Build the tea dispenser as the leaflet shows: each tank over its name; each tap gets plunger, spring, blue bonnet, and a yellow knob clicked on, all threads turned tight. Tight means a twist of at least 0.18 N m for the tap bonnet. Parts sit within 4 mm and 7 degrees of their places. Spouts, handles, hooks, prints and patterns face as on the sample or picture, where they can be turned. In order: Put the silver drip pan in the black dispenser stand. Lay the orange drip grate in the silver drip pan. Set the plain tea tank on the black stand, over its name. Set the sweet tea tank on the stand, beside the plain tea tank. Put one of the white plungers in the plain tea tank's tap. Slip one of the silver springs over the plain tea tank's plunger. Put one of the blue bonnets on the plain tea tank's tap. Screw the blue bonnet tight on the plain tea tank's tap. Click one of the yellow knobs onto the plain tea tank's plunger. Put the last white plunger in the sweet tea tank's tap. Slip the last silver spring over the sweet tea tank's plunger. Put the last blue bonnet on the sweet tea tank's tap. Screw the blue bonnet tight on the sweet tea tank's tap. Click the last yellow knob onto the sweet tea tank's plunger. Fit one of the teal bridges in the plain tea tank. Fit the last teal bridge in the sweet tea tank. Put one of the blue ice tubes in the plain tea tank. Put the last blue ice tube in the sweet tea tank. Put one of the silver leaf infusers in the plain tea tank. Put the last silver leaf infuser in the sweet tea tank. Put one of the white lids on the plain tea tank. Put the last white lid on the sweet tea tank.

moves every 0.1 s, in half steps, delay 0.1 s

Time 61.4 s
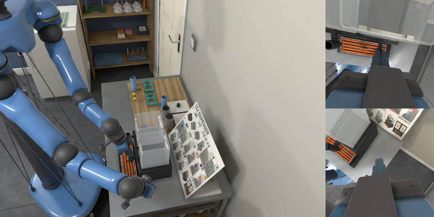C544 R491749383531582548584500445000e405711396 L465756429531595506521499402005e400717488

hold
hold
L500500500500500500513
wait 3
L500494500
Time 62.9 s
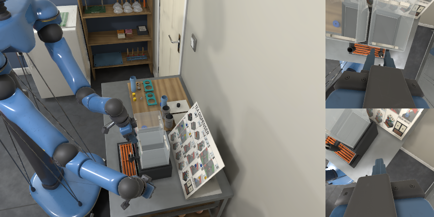C544 R491749383531582548584500445000e405711396 L474729438531595506521499402028e409710488

L577484577503500496500
L577488580502500495500
L573492582
L569496582501500497500
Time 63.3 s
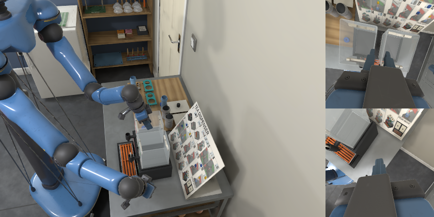C544 R491749383531582548584500445000e405711396 L492726455534594507521499402028e418709496

L562502587501500497500
L554510594
L543518597
L531524601
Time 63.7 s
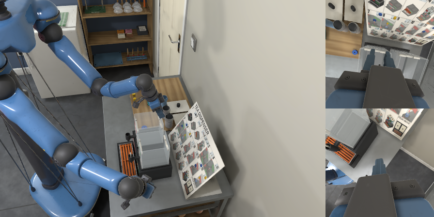C544 R491749383531582548584500445000e405711396 L505727475535593507521499402028e423711507

L519530603499500503500
L507536602500500504500
L496542598500500504500
L488546596498498505500
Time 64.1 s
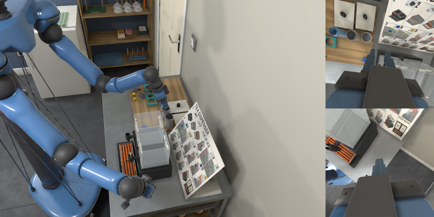C544 R491749383531582548584500445000e405711396 L508734498533594506520500402028e422718519

L481550595499498507500
L476552593501500506500
L471552593500500504500
L467554591500500504500
